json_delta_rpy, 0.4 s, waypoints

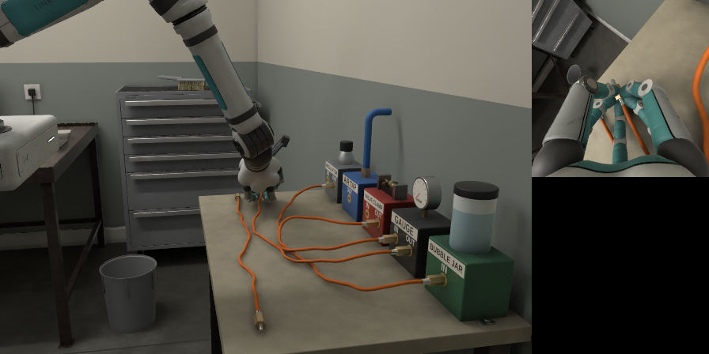R 625 282 28, 21 70 -68, -19 -65 -73, 11, tips 0 -16 142, 12 -4 143, 8 10 143, -8 10 143, -12 -5 143. Base. Camera 410 -897 384, 18 95 -26, 98 -19 0

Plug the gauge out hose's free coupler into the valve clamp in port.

{"arm": {"position": {"x": -0.1, "y": 0.0, "z": 43.0}, "rotation": {"roll": 0.0, "pitch": -0.1, "yaw": 0.0}, "grip": 0.00, "thumb": {"thumb_x": 0.0, "thumb_y": 8.8, "thumb_z": -5.0}, "index": {"index_x": -21.7, "index_y": 8.0, "index_z": -16.0}, "middle": {"middle_x": -14.0, "middle_y": -17.7, "middle_z": -15.8}, "ring": {"ring_x": 13.9, "ring_y": -17.3, "ring_z": -15.2}, "little": {"little_x": 21.6, "little_y": 10.4, "little_z": -16.6}}, "base": {"forward": 0.1, "left": 0.0, "turn_left": 0.0}}
